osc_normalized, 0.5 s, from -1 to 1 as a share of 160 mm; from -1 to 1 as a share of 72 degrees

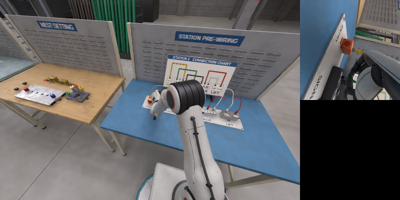R 741 253 67, 77 -47 -44, 54 84 5, 0, tips 24 51 154, 26 78 157, 9 64 89, -15 62 79, -32 59 72. Base. Camera 19 179 779, 67 19 -72, 27 -96 0

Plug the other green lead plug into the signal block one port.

[-0.020, -0.002, -0.057, -0.009, -0.021, 0.000, 1.00, 0.000, 0.000, 0.000, 0.000, 0.000, 0.000, 0.000, 0.000, 0.000, 0.000, 0.000, 0.000, 0.000, 0.000, 0.000, 0.000, 0.000, 0.000]
